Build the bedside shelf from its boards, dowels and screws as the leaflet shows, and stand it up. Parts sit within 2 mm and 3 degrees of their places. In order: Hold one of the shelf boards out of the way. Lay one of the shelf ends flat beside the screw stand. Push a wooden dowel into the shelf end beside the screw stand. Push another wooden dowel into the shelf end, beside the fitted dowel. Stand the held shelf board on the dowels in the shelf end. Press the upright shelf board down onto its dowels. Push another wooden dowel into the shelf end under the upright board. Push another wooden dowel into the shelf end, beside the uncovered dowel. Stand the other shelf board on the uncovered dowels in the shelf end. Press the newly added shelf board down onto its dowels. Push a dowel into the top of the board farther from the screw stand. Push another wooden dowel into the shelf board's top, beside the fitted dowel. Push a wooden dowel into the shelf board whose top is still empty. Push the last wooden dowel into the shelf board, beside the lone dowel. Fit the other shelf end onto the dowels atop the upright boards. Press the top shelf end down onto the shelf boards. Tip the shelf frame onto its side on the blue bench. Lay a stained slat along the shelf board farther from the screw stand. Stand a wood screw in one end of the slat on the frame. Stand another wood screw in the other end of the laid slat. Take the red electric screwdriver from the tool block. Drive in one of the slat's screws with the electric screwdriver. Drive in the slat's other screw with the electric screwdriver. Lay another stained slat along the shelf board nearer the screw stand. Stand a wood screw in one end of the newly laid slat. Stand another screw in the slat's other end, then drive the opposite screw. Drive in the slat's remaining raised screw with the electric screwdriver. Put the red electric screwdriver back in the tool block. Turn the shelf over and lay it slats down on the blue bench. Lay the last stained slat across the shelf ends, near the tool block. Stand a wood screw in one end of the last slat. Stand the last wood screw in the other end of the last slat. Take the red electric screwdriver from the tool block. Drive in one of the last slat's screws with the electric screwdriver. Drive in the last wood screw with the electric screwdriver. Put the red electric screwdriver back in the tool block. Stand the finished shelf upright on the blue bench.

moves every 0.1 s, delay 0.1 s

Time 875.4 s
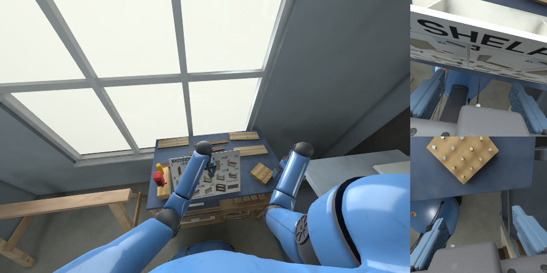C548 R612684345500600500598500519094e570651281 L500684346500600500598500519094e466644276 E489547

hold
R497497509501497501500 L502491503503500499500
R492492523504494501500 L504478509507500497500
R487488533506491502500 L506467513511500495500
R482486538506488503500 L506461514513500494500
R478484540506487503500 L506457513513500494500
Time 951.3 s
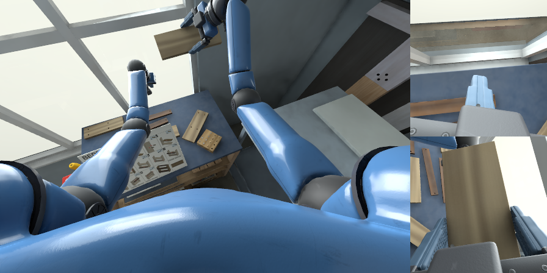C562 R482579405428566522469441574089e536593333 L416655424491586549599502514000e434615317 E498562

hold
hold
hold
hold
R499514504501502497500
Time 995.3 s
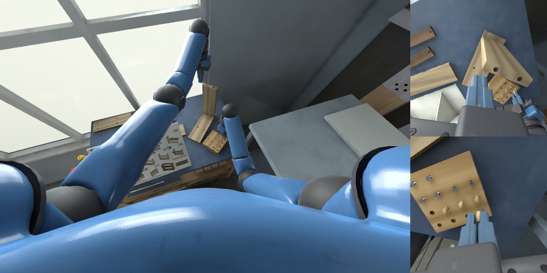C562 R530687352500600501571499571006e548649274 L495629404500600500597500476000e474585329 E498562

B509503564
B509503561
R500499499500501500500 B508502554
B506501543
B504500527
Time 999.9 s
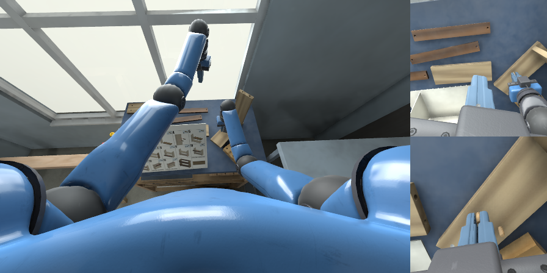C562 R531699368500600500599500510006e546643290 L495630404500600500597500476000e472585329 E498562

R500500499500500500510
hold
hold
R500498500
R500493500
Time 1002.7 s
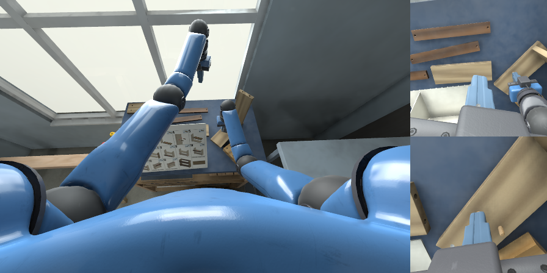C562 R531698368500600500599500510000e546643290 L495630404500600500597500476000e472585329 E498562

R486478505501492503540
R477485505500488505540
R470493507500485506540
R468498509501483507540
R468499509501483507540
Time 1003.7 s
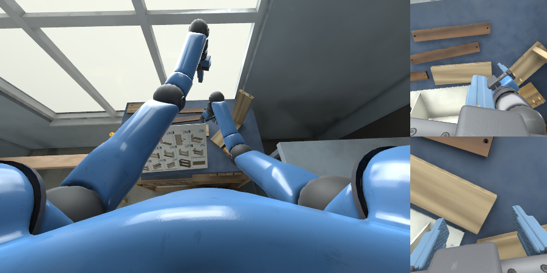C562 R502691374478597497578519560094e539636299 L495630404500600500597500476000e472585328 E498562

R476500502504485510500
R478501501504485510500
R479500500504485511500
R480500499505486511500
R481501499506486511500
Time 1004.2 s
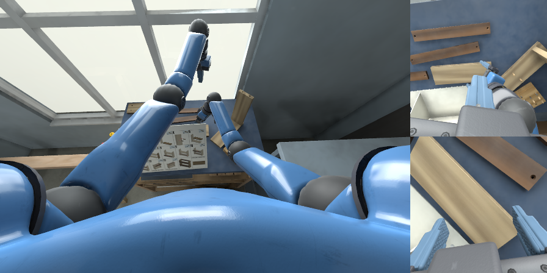C562 R489691375460592495551527581094e537634302 L495630404500600500597500476000e472585328 E498562

R483502498507487511500
R485502497508487511500
R486503496508488511500
R486503496509488511500
R487503495510489510500
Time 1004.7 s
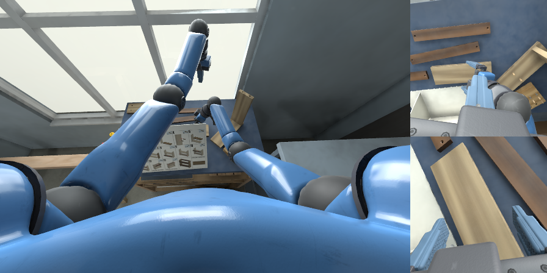C562 R480693374443582495524522595094e538634301 L495630404500600500597500476000e472585329 E498562

R488502494510489510500
R489502493510490509500
R490502493510491508500
R491502492509492507500
R493501493508494505500
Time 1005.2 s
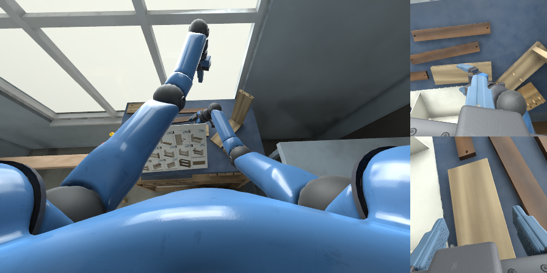C562 R474694370431572497501505600094e539637297 L495630404500600500597500476000e472585329 E498562

R496500497
R498500499501499501500
hold
hold
R501500499
hold
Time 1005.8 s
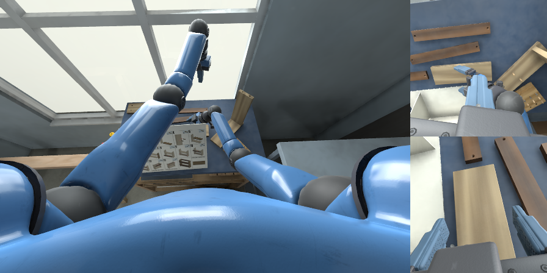C562 R472694369428569498497499600094e539638295 L495630404500600500597500476000e472585329 E498562

R500506499
R499516500499500500500
R498519500
R499515500
R500511500
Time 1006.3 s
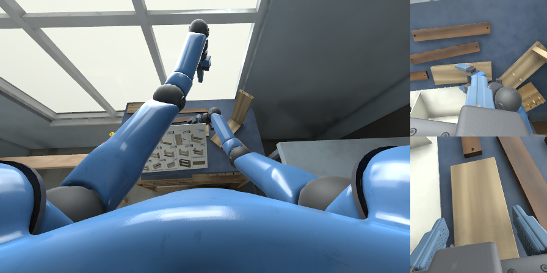C562 R472700369428569497497501600094e538637298 L495630404500600500597500476000e472585329 E498562

R501511500
R500508500
R500503500
hold
hold
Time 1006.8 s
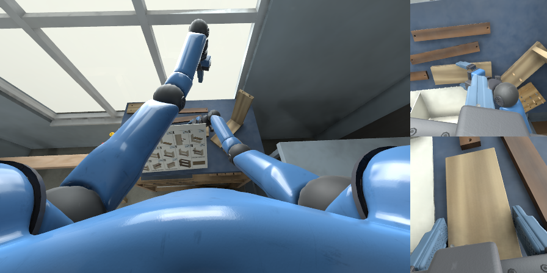C562 R472705369428569498497500600094e538635300 L495630404500600500597500476000e472585329 E498562

R500500499500500499460
R500500499500500500460
R500499500500500500460
hold
R500499500500500500490
R500500500500500500490
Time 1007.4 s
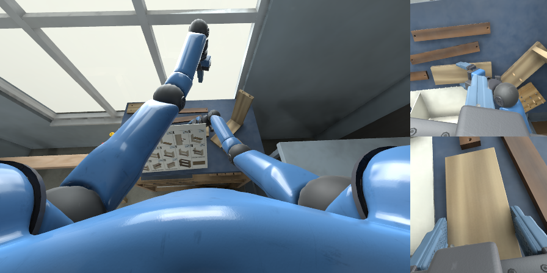C562 R472705369428570498497500600089e538636299 L495630404500600500597500476000e472585329 E498562

R500495500500500500490
R500489500
R500484500
R500481499
R500485499
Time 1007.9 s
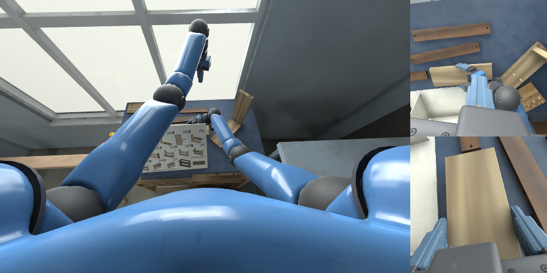C562 R472700369428570498497500600089e538637298 L495630404500600500597500476000e472585328 E498562

hold
hold
hold
R500499500
R507495501502502498500
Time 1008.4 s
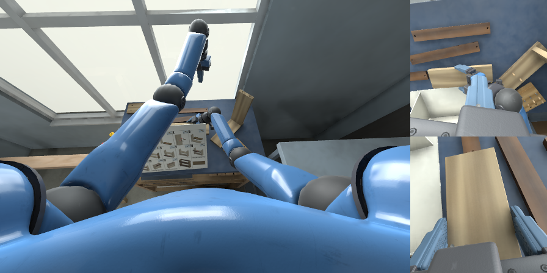C562 R472698369428570498497500600089e539638296 L495630404500600500597500476000e472585328 E498562

R518490502505505495500
R527485502508506492500
R533480501510505491500
R535477499512504490500
R535477497514503490500
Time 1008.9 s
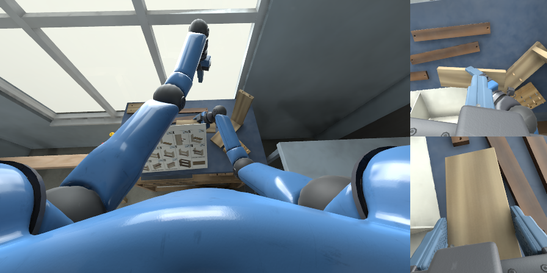C562 R485690370438578514505486599089e543644287 L495630404500600500597500476000e472585329 E498562

R534476496514502489500
R533476494514501488500
R533476493514499487500
R532476491513498487500
R531477490512498487500
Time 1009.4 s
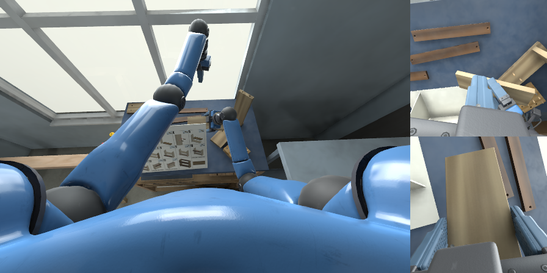C562 R504677367457583537500460592089e548650272 L495630404500600500597500476000e472585328 E498562

R530478490512498486500
R529479490511498485500
R527480490509497484500
R526482490508496483500
R526484491507496483500
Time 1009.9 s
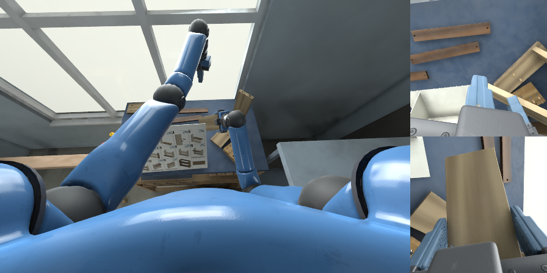C562 R520665361479583552483444581089e551652262 L495630404500600500597500476000e472585329 E498562

R524485491506497483500
R522487492505496482500
R520490494503496481500
R518493496502496481500
R515496497501496482500
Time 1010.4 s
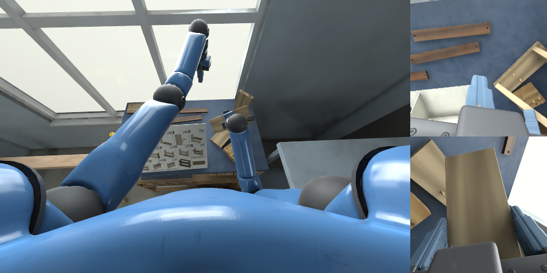C562 R533658357503581559458448574089e552652258 L495630404500600500597500476000e472585329 E498562

R513498499499496482500
R509501501497496482500
R506503503497496483500
R502504505496496483500
R499505506495496483500
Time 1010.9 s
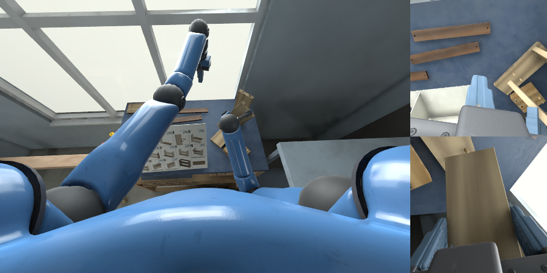C562 R539659358526578557437469571089e550652259 L495630404500600500597500476000e472585329 E498562

R496506507495497484500
R494507508496497485500
R492507508496497487500
R492506507496497489500
R493503505497498492500
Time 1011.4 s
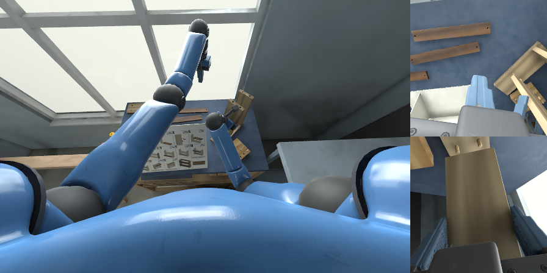C562 R536663362545573552428495569089e545651266 L495630404500600500597500476000e472585328 E498562

R497501501
hold
hold
hold
hold
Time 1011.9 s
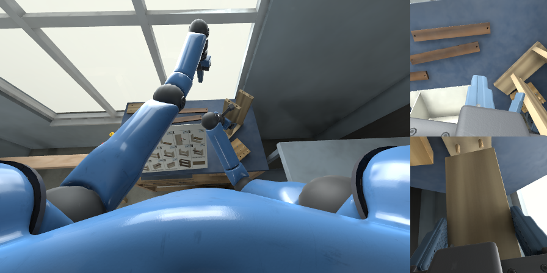C562 R535664363547572551427500568089e543650268 L495630404500600500597500476000e472585329 E498562

R499505500501499500500
R499509500
R499506499
R500501499
R500501499
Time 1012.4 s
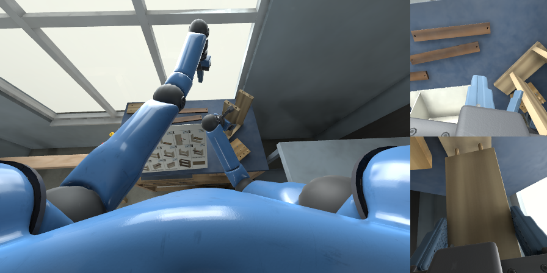C562 R534667363547571552426500567089e544650267 L495630404500600500597500476000e472585328 E498562

R500502499
R500503500
R500503500
R500504499
R500506499
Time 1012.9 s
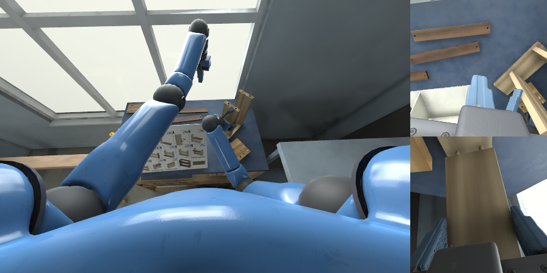C562 R534669363547571552426500567089e544651266 L495630404500600500597500476000e472585328 E498562

R499508499
R500510500
R500510500
hold
hold
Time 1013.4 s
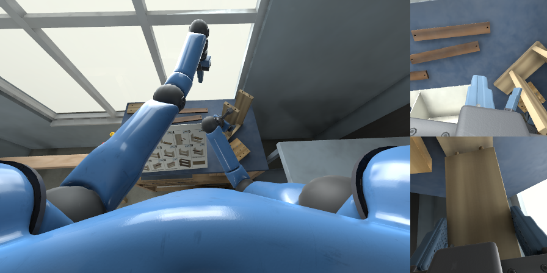C562 R534670364548570553426500567089e545651267 L495629404500600500597500476000e472585329 E498562

R500504499
R500501499498500501514
R500500499
hold
hold
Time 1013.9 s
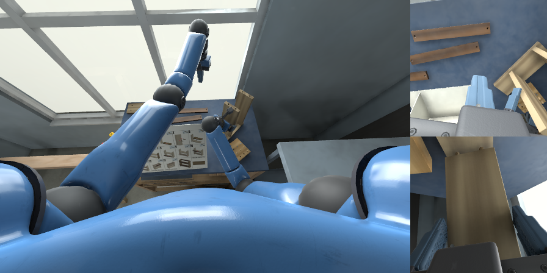C562 R534670363547571552426500567094e544651266 L495630404500600500597500476000e472585328 E498562

R499498498
R496492495
R492486491
R489484489
R490485489
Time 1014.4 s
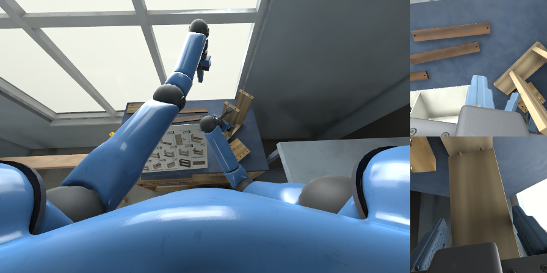C562 R532665360547572552426500567094e544651266 L495630404500600500597500476000e472585329 E498562

R494491493
hold
hold
hold
hold
R506489492503498502500
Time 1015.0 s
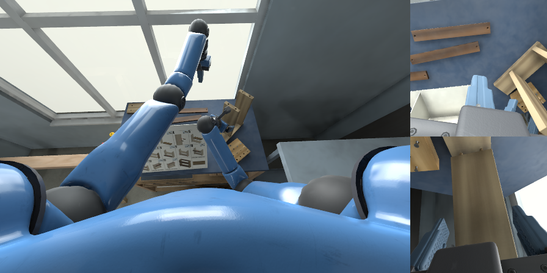C562 R530662358547572551426500567094e543650266 L495630404500600500597500476000e472585329 E498562

R513477484506497504500
R515469481509496505500
R514463482512495506500
R510459488514494506500
R506457495515494505500
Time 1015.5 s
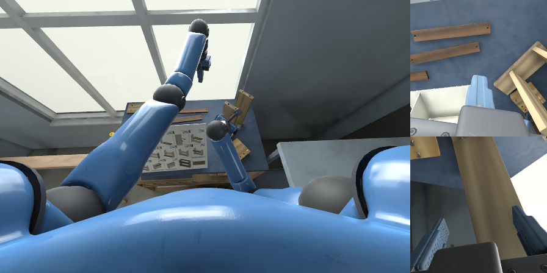C562 R536649351538567564423485562094e550652256 L495630404500600500597500476000e472585329 E498562

R501457502516495504500
R496458509516496503500
R492459517517497503500
R491459525517498504500
R496465533514502504500
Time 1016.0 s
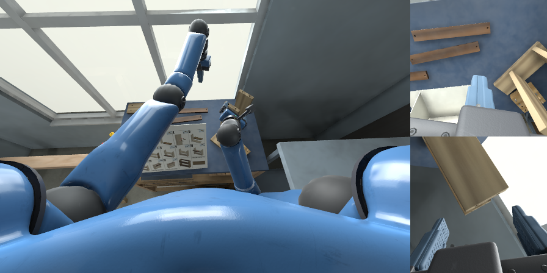C562 R535626353526547584420462546094e551653254 L495630404500600500597500476000e472585329 E498562

R505474538510507504500
R519488532504512503500
R531501521497515503500
R537509508493515504500
R538513498492515504500
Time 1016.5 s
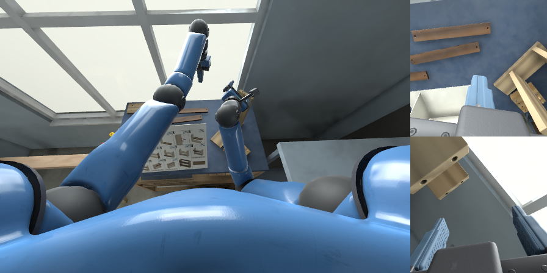C562 R542615370537538584430452553094e545650270 L495630404500600500597500476000e473585328 E498562

R537515491491514504500
R535515486490513504500
R532515483490512504500
R527514482491511504500
R522512482492510503500
